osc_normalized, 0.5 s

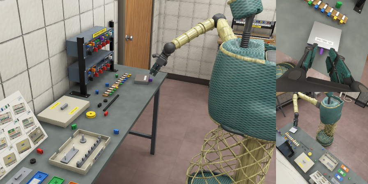R 666 -327 968, 45 12 -88, 24 -97 0, 38. Base. Camera 83 1638 1851, 30 -83 -46, -93 -35 4

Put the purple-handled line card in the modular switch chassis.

[-0.001, -0.014, -0.200, 0.000, 0.000, 0.000, 0.33, 0.000, 0.000, 0.000]
